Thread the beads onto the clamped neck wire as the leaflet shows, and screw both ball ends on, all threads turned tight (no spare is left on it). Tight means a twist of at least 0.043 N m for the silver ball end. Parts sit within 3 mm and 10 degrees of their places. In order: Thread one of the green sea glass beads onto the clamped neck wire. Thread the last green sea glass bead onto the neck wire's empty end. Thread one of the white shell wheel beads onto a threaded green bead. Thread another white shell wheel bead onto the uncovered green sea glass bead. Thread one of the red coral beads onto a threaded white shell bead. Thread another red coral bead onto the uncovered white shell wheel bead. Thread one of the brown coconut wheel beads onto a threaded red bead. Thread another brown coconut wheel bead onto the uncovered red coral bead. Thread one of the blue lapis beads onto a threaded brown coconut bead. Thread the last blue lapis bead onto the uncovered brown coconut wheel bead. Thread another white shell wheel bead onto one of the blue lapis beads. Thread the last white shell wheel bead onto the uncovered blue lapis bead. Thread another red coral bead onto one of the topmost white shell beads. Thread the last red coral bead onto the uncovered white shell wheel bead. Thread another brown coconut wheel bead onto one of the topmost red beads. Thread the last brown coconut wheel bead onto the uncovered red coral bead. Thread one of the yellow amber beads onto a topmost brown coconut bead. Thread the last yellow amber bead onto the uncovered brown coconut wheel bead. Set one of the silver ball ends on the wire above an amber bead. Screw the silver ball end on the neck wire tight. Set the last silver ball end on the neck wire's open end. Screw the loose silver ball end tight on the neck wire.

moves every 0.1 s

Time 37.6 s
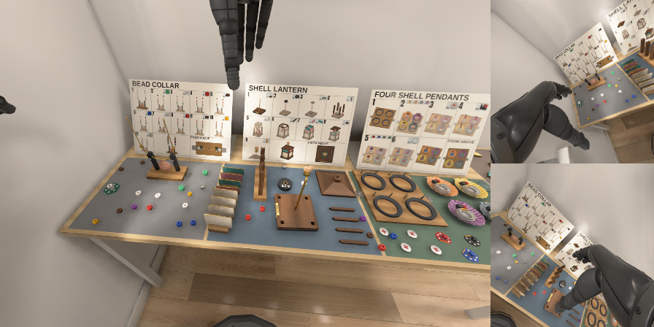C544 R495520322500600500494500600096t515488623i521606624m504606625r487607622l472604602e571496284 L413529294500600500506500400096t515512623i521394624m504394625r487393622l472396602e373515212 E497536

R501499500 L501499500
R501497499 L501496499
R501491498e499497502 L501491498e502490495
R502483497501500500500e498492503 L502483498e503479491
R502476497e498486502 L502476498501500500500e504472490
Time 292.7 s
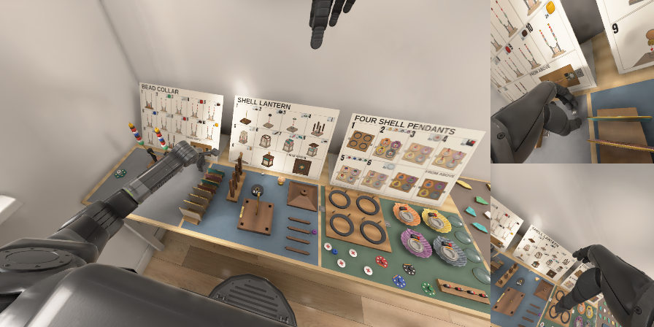C550 R528519336500600500525500597096t515488623i521606624m504606625r487607622l472604602e586502277 L448660381501600500514500401023t515472625i524434625m507434625r490460566l479461559e407608291 E515549

Lt500494500i500504500m500505500
hold
Li500504500m500505500
Lt500492499i500504500m500505500
Li500504500m500505500
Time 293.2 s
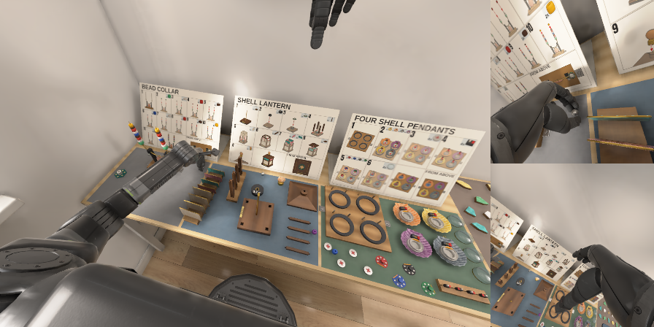C550 R528519336500600500525500597096t515488623i521606624m504606625r487607622l472604602e586502277 L448660381501600500514500401014t515469625i524439625m507440626r490460566l479461559e406608291 E515549

Lt500493499i500504500m500506500
Lt500493499i500505500m500506499
Lt499499499i500505500m500500499
Lt499497499i500502500m500502499
Lt500493498i499501499m499504498
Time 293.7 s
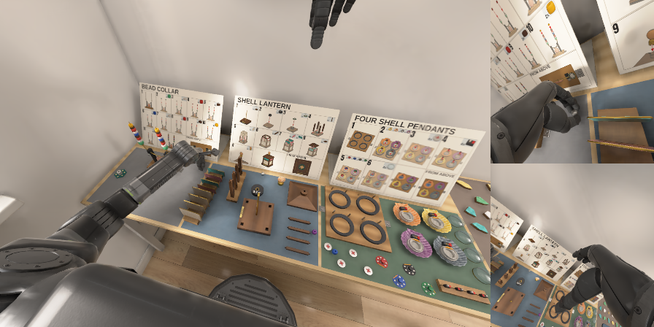C550 R528519336500600500525500597096t515488623i521606624m504606625r487607622l472604602e586502277 L448660381501600500514500401008t515467625i524444626m507443626r490460566l479461559e407608291 E515549

Lt500490497m499506498r500500497l500500497
Li499502499
L501496499r500500497
L501489500r500500497l501499498
L498477503500502500500
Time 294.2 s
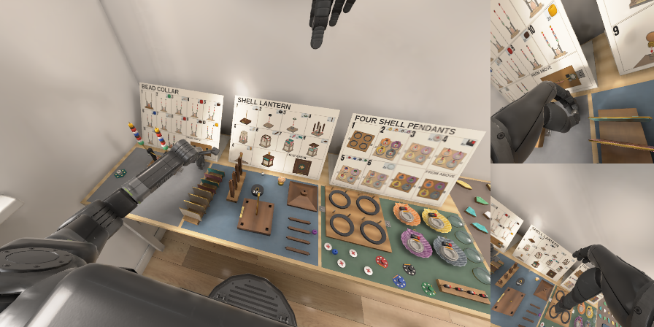C550 R528519336500600500525500597096t515488623i521606624m504606625r487607622l472604602e586502276 L448658381501600500514500401007t516465624i523443625m506443626r490460562l479460556e406608290 E515549

L494464508500506500500t500492498r500500497l500499498e488483509
L488455514501510500500e484476512
L482452518501513500500i499504499r500499497l500500498
L478451520500515500500
L475449520500514500500
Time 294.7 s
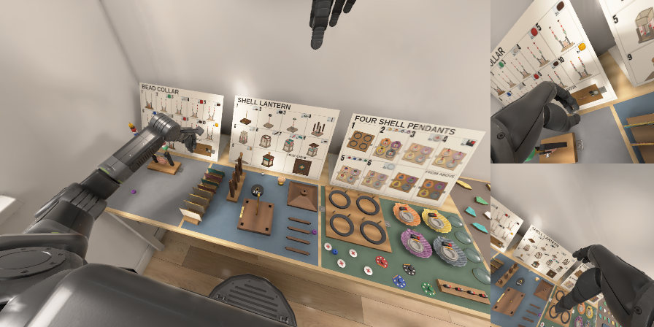C550 R528519336500600500525500597096t515488623i521606624m504606625r487607622l472604602e586502276 L439635389500600500493500400007t516465625i523443626m506443626r490459558l479459553e399597296 E515549

L475449516500510500500
L474448511i500503499r500499499l500499499
L474448506500497500500
L474449502500490500500
L476455498500485500500
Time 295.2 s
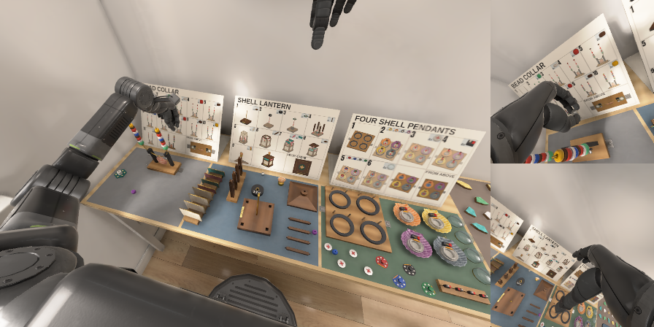C550 R528519336500600500525500597096t515488623i521606624m504606625r487607622l472604602e586502276 L426610394501600500496500400007t516465625i524443625m506443626r490458557l478458552e394585300 E515549

L477461496500482500500
L481470494500481500500
L482475493500480501500
L483480493500479501500
L483483493500480500500
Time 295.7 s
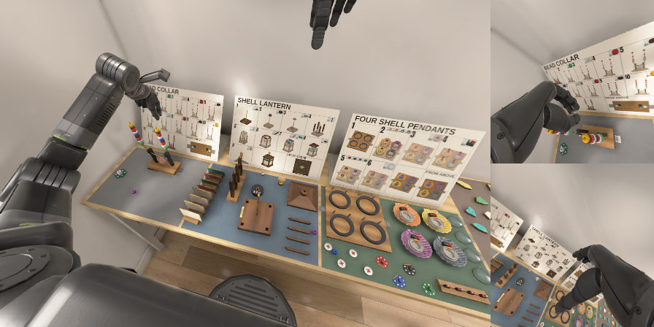C550 R528519336500600500525500597096t515488623i521606624m504606625r487607622l472604602e586502276 L415596391500600501531500405007t516465625i524443625m506443626r490458557l478458552e392580301 E515549

L483487493500480500500
L482488493500480501500
L483490493500480501500
L482493493499480500500
L481496494499480500500t499492497r499499500
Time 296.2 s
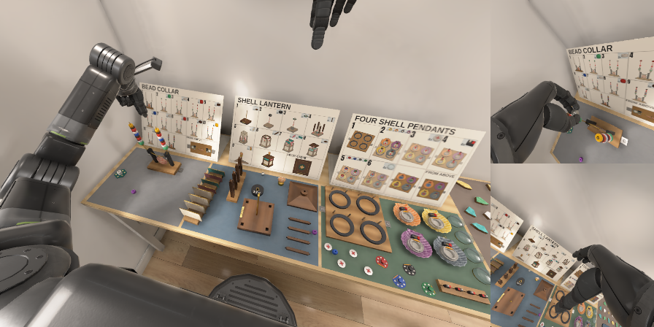C550 R528519336500600500525500597096t515488623i521606624m504606625r487607622l472604602e586502276 L406592388501600500562500422007t516465625i524443625m506443626r490458557l478458552e393578302 E515549

L479498494500481500500
L479500495500482501500e498496500
L477503495500482501500
L479504496500484500500
L481505497500488500500
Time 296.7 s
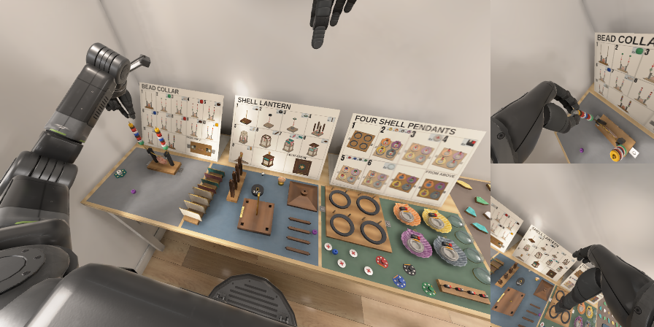C550 R528519336500600500525500597096t515488623i521606624m504606625r487607622l472604602e586502276 L394594386501600500583500444007t515465624i524443625m506443626r490458557l478458552e392576303 E515549

L486505498500492500500
L490505499500494501500
L494503499
hold
hold
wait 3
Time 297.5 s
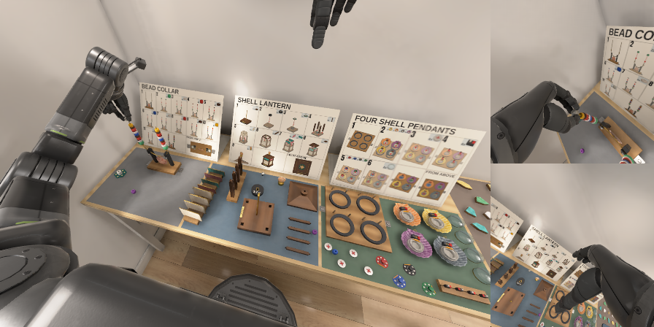C550 R528519336500600500525500597096t515488623i521606624m504606625r487607622l472604602e586502276 L390596386500600500587500450007t515465624i524443625m506443626r490458557l478458552e392577302 E515549

L502498498t500492498i499504498
hold
hold
hold
Le497495499
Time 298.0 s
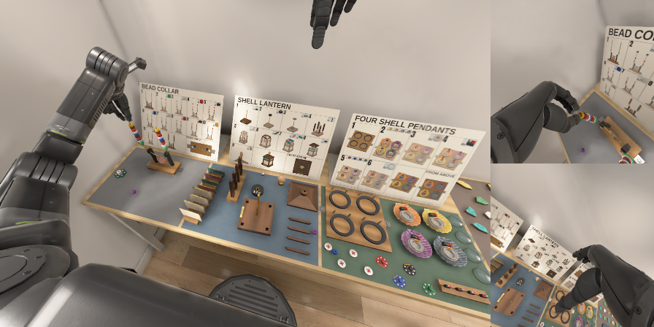C550 R528519336500600500525500597096t515488623i521606624m504606625r487607622l472604602e586502276 L391596386500600500587500450007t515466624i524444625m506443626r490458557l478458552e392577302 E515549

L501498499e493488498
Le490482497
Le490481497
Le491481497
Le492482497
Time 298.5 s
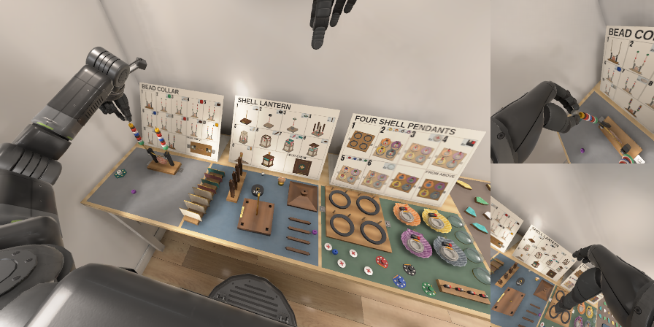C550 R528519336500600500525500597096t515488623i521606624m504606625r487607622l472604602e586502276 L391596386500600500587500450007t515466624i524444625m506443626r490458557l478458552e388569301 E515549

Le493483497
Le494482498
Le495483498
Le496485498
Le497486499
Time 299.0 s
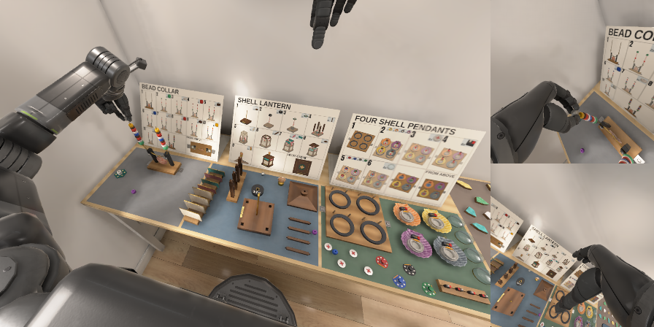C550 R528519336500600500525500597096t515488623i521606624m504606625r487607622l472604602e586502276 L391596386500600500587500450007t515466624i524444625m506443626r490458557l478458552e385560300 E515549

hold
hold
hold
L500500498
L500502498
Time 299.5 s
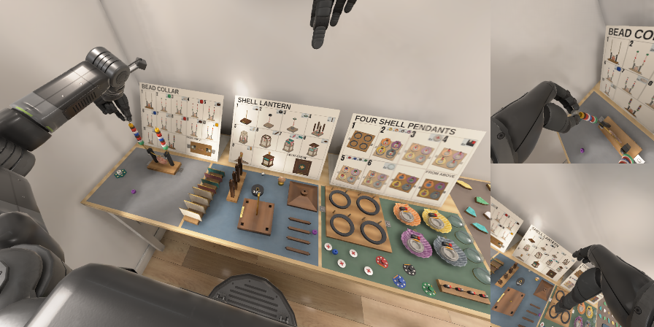C550 R528519336500600500525500597096t515488623i521606624m504606625r487607622l472604602e586502276 L391596386500600500587500450007t515466624i524444625m506443626r490458557l478458552e385558300 E515549

L500504498
L501504499
L501503499
L501503499500501500500
L501501499500507500500
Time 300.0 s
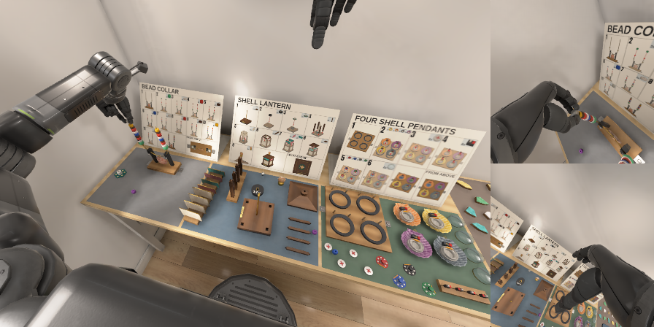C550 R528519336500600500525500597096t515488623i521606624m504606625r487607622l472604602e586502276 L391599386500600500586500449007t515466624i524444625m506443626r490458557l478458552e384559299 E515549

L500500498500516500500
L500499498500526500500
L500499498500534500500
L500498498500538499500
L500498498500539499500
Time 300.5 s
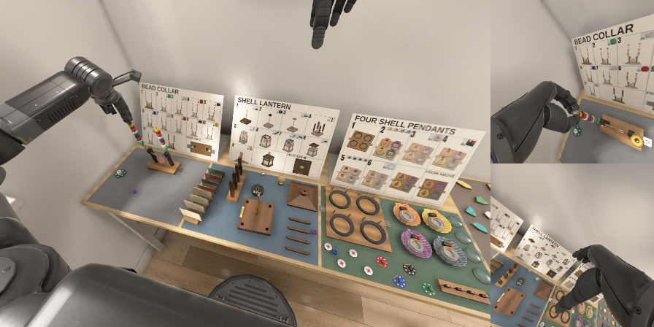C550 R528519336500600500525500597096t515488623i521606624m504606625r487607622l472604602e586502276 L391599386500600499555500416007t515466624i524444625m506444625r490458557l478458552e378558291 E515549

L500499498501539500500
L500498499501538500500
L500498499501538500500
L500498499500539499500
L500499499500539499500
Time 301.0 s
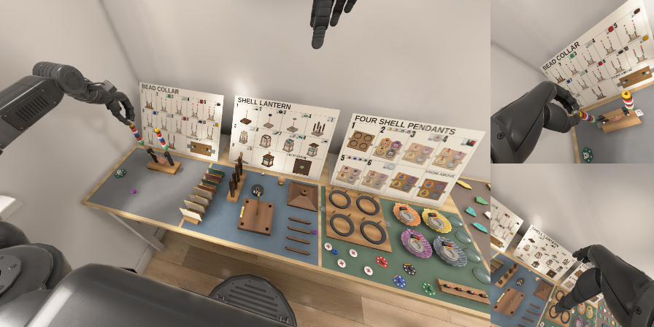C550 R528519336500600500525500597096t515488623i521606624m504606625r487607622l472604602e586502276 L391599386500600499483499402007t516465624i524444625m506444625r490458557l478458552e375557286 E515549

L500499499501539499500
L500498499501538500500e511503519
L500498499500538500500
L500498499500532500500
L501499499500523500500
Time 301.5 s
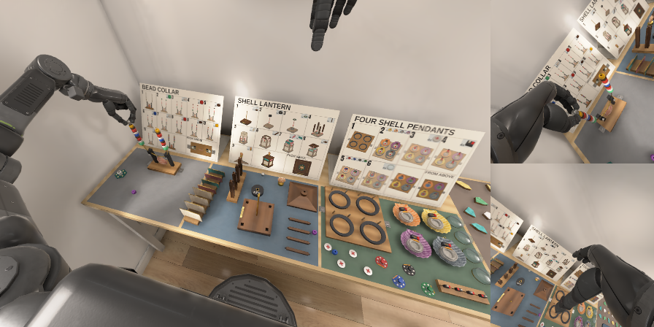C550 R528520336500600500525500597096t515488623i521606624m504606625r487607622l472604602e587502276 L390600386500600500429500429007t516465624i524443625m506444625r490458557l478458552e381559295 E515549

L501498499500513500500t498492498
hold
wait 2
Lt499496499i499502499m500502499
L500499499500499500500t500500499i500500501m500501500
L500499499500498500500t500501500i500499500m500499500
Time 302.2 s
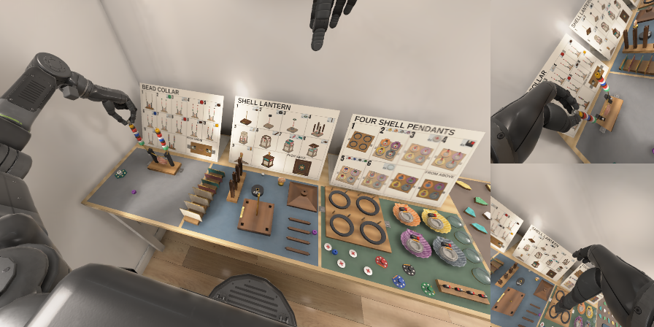C550 R528520336500600500525500597096t515488623i521606624m504606625r487607622l472604602e587502276 L390600386500600500424500435008t516466625i524443625m506443626r490458557l478458552e383559298 E515549

L501498499499495501500t500502500i500498500m500498500
L502499500493484507500t500502500i500498499m500497500
L503499501486472512500t500503500i500497500m500497500
L503498503481466513500t500503500i500496500m500497500
L503498504479464512500
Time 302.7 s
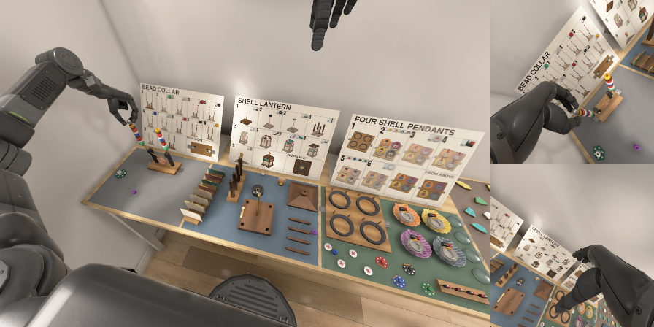C550 R528520336500600500525500597096t515488623i521606624m504606625r487607622l472604602e587502277 L391600386491598481452479415015t516470625i524439625m506440626r490458557l478458552e385558300 E515549

L501499504478465509500i500499500m500497500r500500502l500500502e532488533
L500500504478466506500t499500500r500501504l500502504
L497499501484458503500t499499500r500500504l500501503
L497498498493448501500r500502506l501502504
L495498496499442500500l501501504
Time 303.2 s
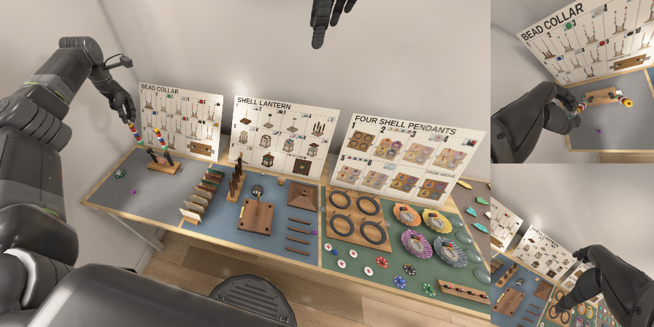C550 R528519336500600499525501597096t515488623i521606624m504606625r487607622l472604602e586502276 L390599386511587451519450416017t515470625i524438625m506437626r490458562l478460556e398553312 E515549

L496498495500440500500
L497499494500439500500r500500502e488499491
L498499495500440500500
L500499495500439500500
L501499494500440500500
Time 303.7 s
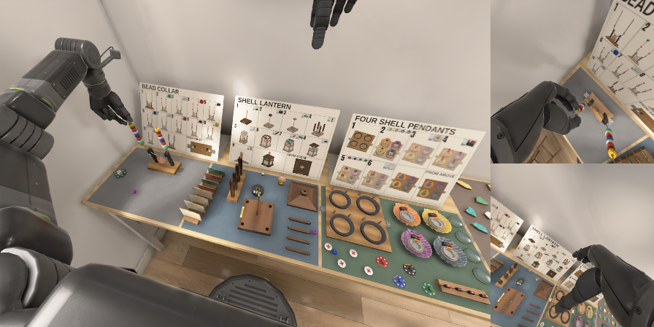C550 R528519336500600500525500597096t515488623i521606624m504606625r487607622l472604602e587502276 L390599386548587486583450476017t515470625i524438625m506437626r490460566l479461559e392553308 E515549

L501499493500439500500
L501498493500439500500
L503498494500439500500
L504498495500442500500e503501504
L504499496499458499500e503498502
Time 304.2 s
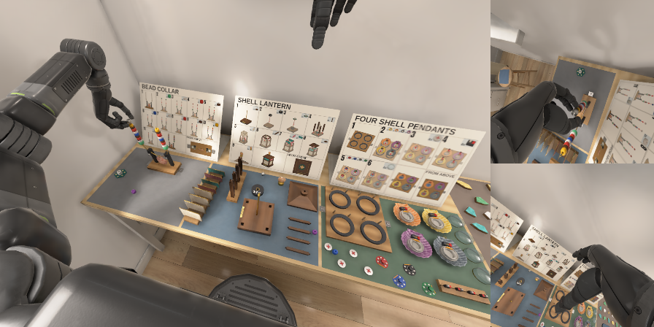C550 R528519336500600500525500597096t515488623i521606624m504606625r487607622l472604602e587502276 L390599386535587536562450561017t515470625i524438625m506437626r490460566l479461559e391556306 E515549

L502498498500481500500e502498503
L500498498500496500500
hold
hold
hold
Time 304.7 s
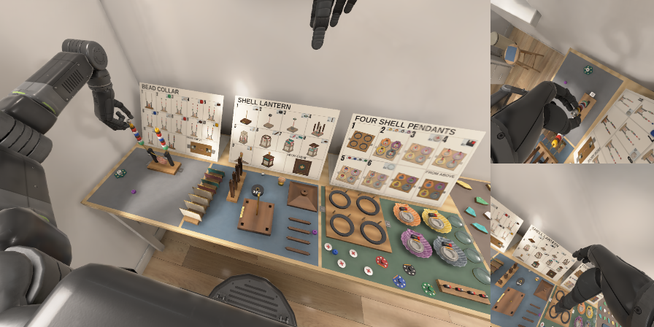C550 R528519336500600500525500597096t515488623i521606624m504606625r487607622l472604602e587502276 L390599385529587541550450570017t515470625i524438625m506437626r490460566l479461559e391555306 E515549

L501499499500501500500t500494500i500504501m500505500
L502499499500502500500i500504501m500506500
L502499499500502500500t500494500i500506500m500506500
L501499499500502500500t500500499i500508499m500501499
L501499499500503500500t500494498i499504498m500503498
